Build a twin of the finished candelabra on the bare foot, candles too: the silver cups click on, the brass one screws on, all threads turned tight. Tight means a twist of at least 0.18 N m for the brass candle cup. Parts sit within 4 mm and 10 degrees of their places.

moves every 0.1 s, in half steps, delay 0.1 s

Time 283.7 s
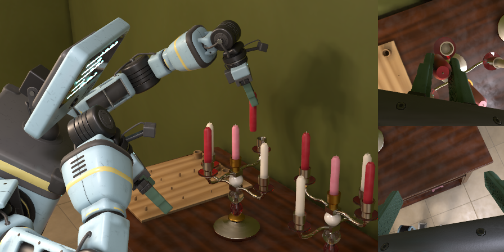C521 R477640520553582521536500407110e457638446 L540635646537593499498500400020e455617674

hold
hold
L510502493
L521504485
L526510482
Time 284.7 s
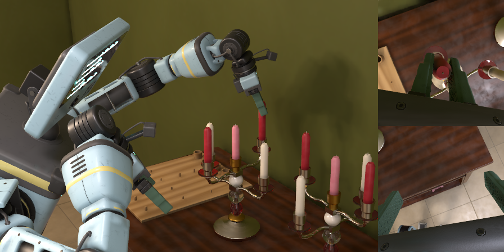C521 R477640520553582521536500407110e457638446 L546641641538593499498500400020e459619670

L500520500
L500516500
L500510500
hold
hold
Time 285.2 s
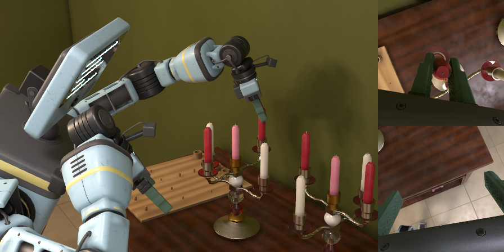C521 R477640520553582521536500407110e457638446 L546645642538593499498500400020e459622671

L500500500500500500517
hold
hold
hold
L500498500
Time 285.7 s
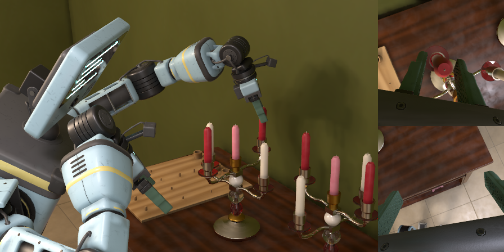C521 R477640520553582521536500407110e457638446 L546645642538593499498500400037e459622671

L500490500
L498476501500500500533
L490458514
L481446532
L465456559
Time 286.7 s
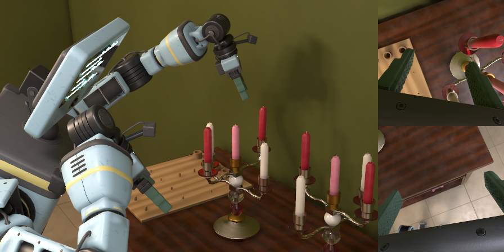C521 R477640521553582521536500407110e457638446 L533632663538593499498500400070e448618682

L492498512e490500507
hold
hold
hold
hold
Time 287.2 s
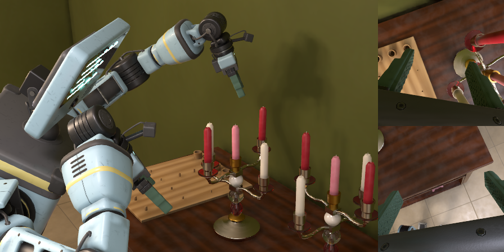C521 R477640520553582521536500407110e457638446 L532632665537593499498500400070e446618685

hold
hold
hold
hold
hold
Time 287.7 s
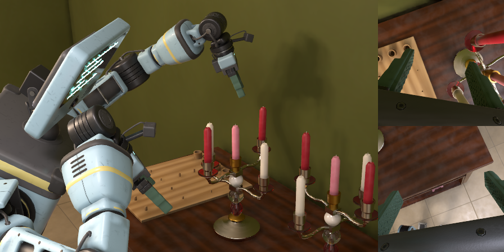C521 R477640520553582521536500407110e457638446 L532632665537593499498500400070e446618685

done
